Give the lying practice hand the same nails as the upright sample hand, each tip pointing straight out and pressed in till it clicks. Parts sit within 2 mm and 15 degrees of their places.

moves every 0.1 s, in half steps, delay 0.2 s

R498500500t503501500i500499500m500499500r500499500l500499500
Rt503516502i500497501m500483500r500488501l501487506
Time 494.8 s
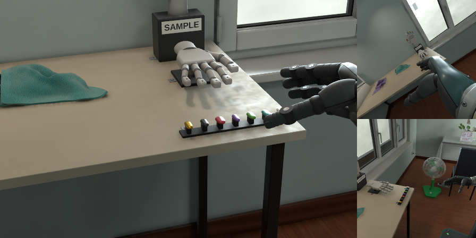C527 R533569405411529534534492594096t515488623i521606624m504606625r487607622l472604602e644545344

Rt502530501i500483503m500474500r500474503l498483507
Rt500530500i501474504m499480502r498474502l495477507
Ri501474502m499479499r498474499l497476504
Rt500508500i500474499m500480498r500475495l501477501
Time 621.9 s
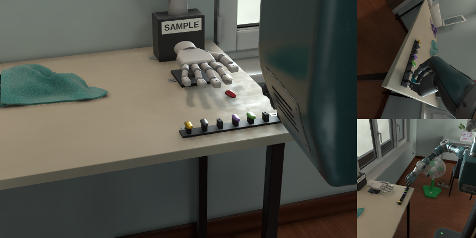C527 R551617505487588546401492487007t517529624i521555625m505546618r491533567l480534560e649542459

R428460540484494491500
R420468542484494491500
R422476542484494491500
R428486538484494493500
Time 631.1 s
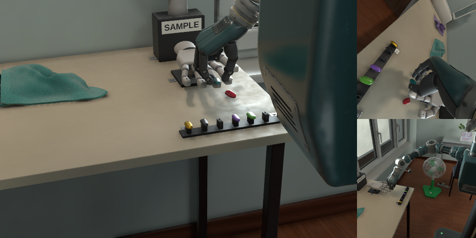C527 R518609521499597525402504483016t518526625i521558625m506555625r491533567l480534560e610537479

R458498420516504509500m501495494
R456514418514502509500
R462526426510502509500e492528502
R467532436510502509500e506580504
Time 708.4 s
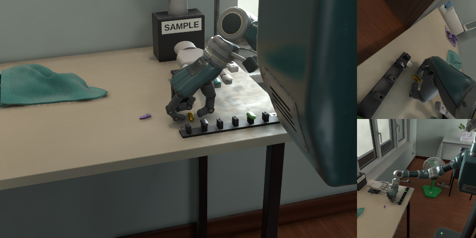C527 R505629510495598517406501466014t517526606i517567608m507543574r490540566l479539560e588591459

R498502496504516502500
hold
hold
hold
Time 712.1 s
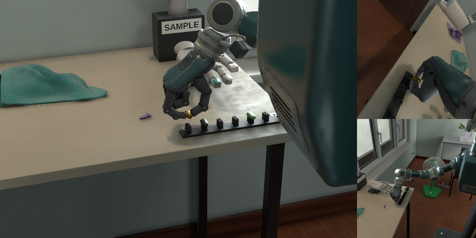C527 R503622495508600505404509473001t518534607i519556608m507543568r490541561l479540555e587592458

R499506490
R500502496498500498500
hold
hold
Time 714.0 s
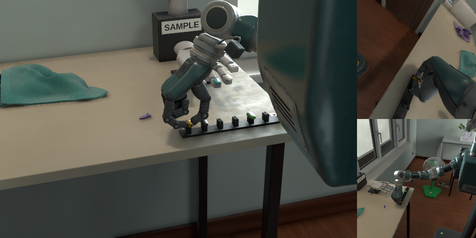C527 R503625491512599498405511471001t518534607i519556608m507543568r490541561l479540555e585592458

hold
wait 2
Rt500501499i500499499
Rt499500500i500499500
Rt500499500i500501500
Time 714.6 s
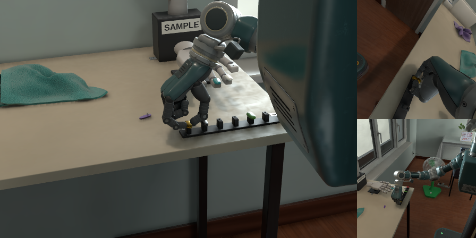C527 R503625491512599498405511471001t518534607i519556608m507543568r490541561l479540555e585592458

Rt500498500i500502500
Rt501497500i500503500
R500500498t500497500i499503500
Rt500497500i499506500m500500503r500500502l500500502
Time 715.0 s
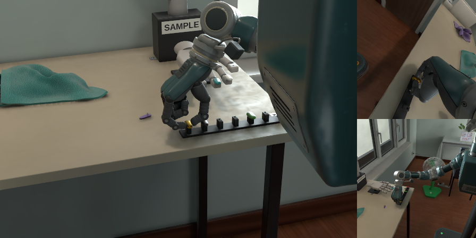C527 R503625491512599498405511471004t517532607i519558608m507543568r490541561l479540555e585592458

Rt500499500m500500504r500499503l500499503
Rm500500504r500499503
Rm500500503r500500502l500499502
Rr500500502
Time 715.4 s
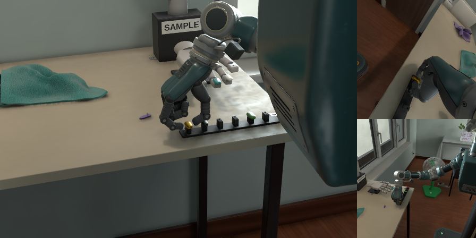C527 R503625491512599498405511471009t518529607i518564608m507543571r490540563l479540557e585592458

Rl500500501
hold
Rl501500501
hold
R500496498
R500490498
R498482500500502500500
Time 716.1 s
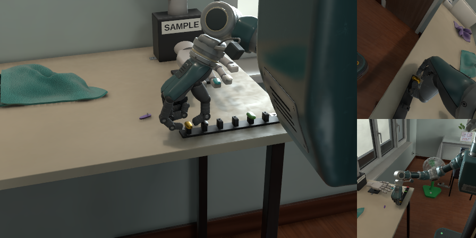C527 R503625491512599498405511471009t518529607i518564608m507543574r490540566l479539560e585592458

R496474500502504500500
R492468502502512500500
R487468511504524500500
R479474519506534500500
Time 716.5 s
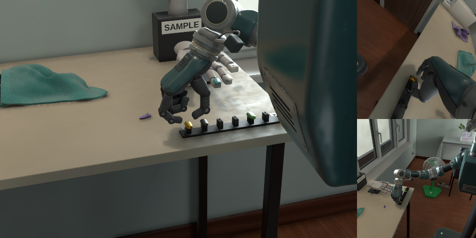C527 R503621492512599498404511474009t518529607i518564608m507543574r490540566l479539560e585591459

R471482523508536500500
R465490526508536502500
R463496528508536502500
R463500530508536500500
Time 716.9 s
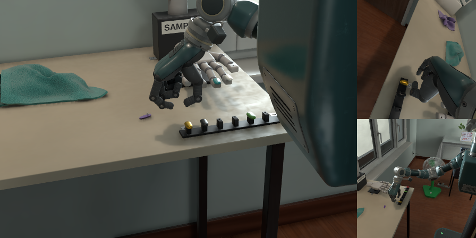C527 R498616496511599499401511498009t518529607i518564608m507543574r490540566l479539560e583590459

R463504530508536500500
R465508530508536502500e481482511
R467510528508536502500e491472520
R471510527508538502500e491466524
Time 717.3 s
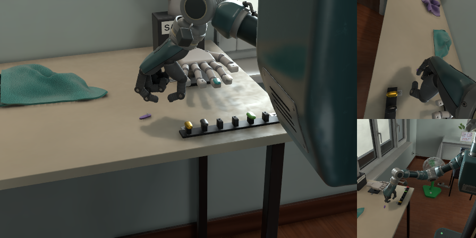C527 R490616503511599501404510526009t518529607i518564608m507543574r490540566l479539560e577589459

R471510523508538502500e487468521
R473512521508536502500e483468517
R477512517506536500500e481468515
R481512515506536500500e481468513
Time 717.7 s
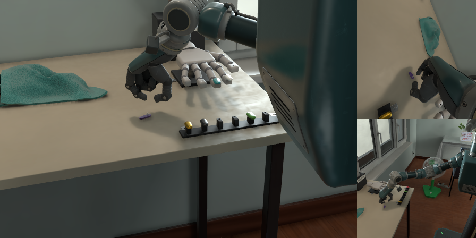C527 R483619510511599503415508552009t518529607i518564608m507543574r490540566l479539560e575582464

R485512513508536502500e481470511
R488510509508536502500e478472507
R492512506508536502500e476478503
R494510502506528502500e480486501
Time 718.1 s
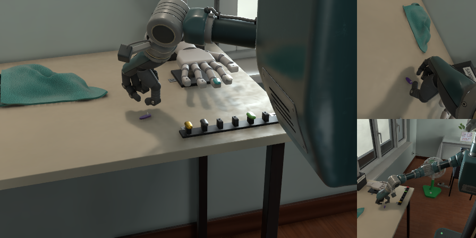C527 R480622513512599504429505570009t518529607i518564608m507543574r490540566l479539560e570575467

hold
hold
R502498498500500500500
hold
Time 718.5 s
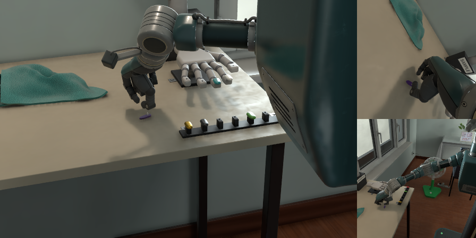C527 R479624514512599506444502583009t518529607i518564608m507543574r490540566l479539560e567572467

R502506496498504500500t500505500i501495500
R506516492492510498500e494490502
R508520492492510498500i501494500e494484506
R506520498e498490504
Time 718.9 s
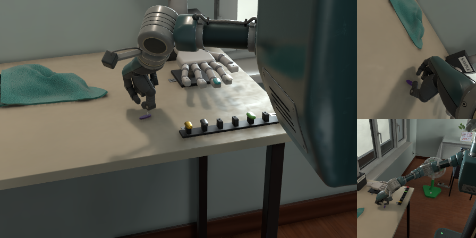C527 R479625514512599504446503584006t518532607i518562608m507543574r490540566l479539560e567572467

R504518500t500501500e498496502
R502512500t500502500e498494502
R500508498t500499499i500498499e500494500
Rt500503497i500495497m500500498r500500498l500500498
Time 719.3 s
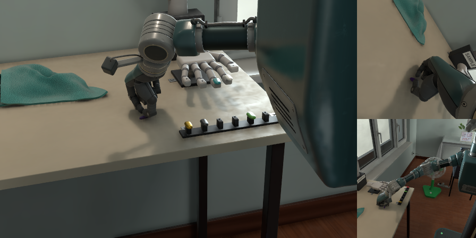C527 R480629513512599501449506586001t518535607i519558608m507543574r490540566l479539560e566570468

Rt500500499i500499499m499500501r500500501l500501500
Rt500501501i500502501r500500501l500500501
Rl500500501
R500500500498502500500
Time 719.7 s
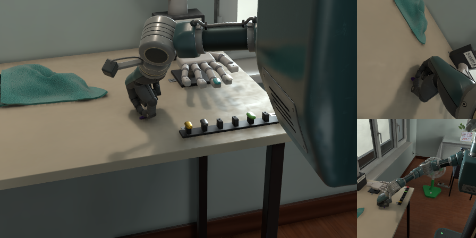C527 R480630513512599501449506586000t518537605i519554606m507543573r490540565l479539559e566569468

R500502500496502498500
R502504498
R502506498
R502506498
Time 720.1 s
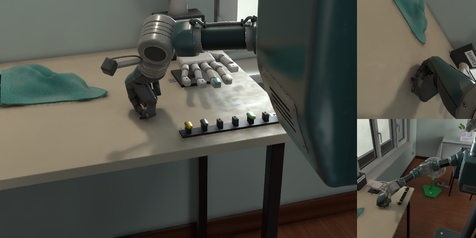C527 R480630513513599499450508586000t518537606i519557608m506543575r490540566l478539560e566569468

R502506496
R504506496
R504508494t500499502
Rt500498502
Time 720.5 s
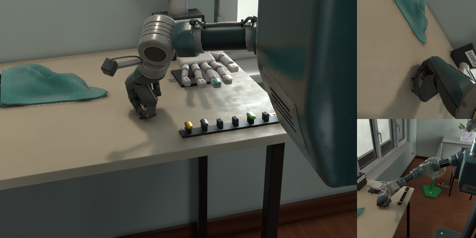C527 R480630513513599499450508586000t517538605i519557608m506543575r490540566l478539560e566569468

R504506496t500497503
hold
Rt500496503
Ri499500500
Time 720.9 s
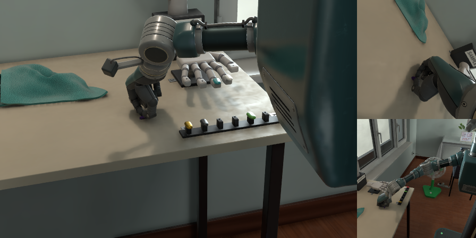C527 R480630513513599499450508586000t518539605i519557608m506543575r490540566l478539560e566569468

Rt499495504
R500502498504498502500
R498500498t500495504
R500502496
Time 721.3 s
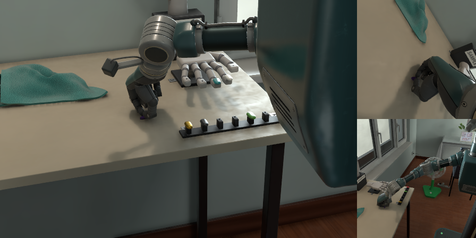C527 R480630513513599499449507586000t517537606i518557608m506543575r490540566l478539560e566569468

R502504494
hold
R502506494
R502506494
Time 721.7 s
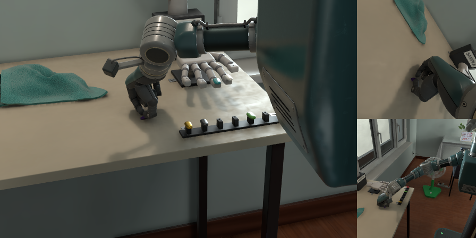C527 R480630512512599500449506586000t517536607i518557608m506543575r490540566l478539560e567570468

R502506494
R502506494
hold
hold
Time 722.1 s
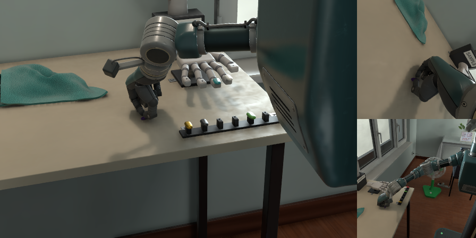C527 R480630512512599500449506586000t517536607i518557608m506543575r490540566l478539560e567570468

R500502496504498502500
R500498496506494504500t501498502
R500498496504484504500
R500498496502474502500
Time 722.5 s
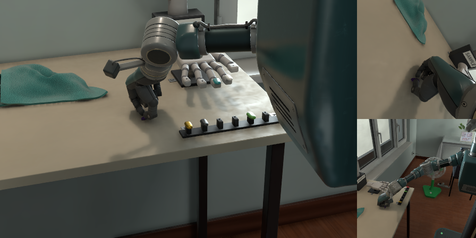C527 R480629512511599502448504585000t517535607i518557608m506543575r490540566l478539560e568570468

R498500494502468500500t500499500
R498500494500470500500t500501499
R500500496500482500500
Rt500502499
